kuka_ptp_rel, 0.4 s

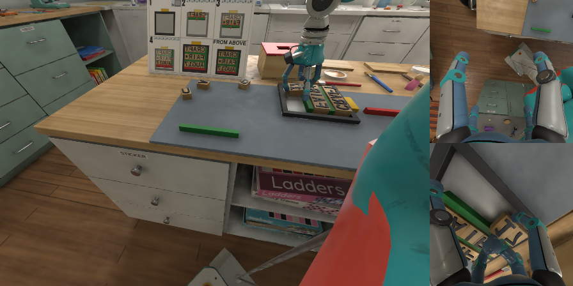R joints 16 92 -43 97 -94 65 -114, 321 -582 41, -6 -5 -100, 59 -81 1, 68, tips 0 -98 105, 31 0 126, 0 -17 79, -18 0 123. L joints 131 24 -88 34 -55 115 -48, 488 63 540, -1 0 -100, 0 -100 0, 126, tips 0 73 123, 73 0 123, 0 -73 123, -73 0 123. Torso joints 439. Base. Head -42 45. Camera 137 -54 274, 53 -47 -71, -67 -74 0

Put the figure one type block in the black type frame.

R: PTP_REL {A1 0.36, A2 -0.50, A3 -0.02, A4 -0.98, A5 0.04, A6 0.33, A7 -0.67}
R: GRIP(67.8)
L: PTP_REL {A1 0.00, A2 -0.18, A3 -0.03, A4 -0.30, A5 -0.04, A6 0.07, A7 -0.12}
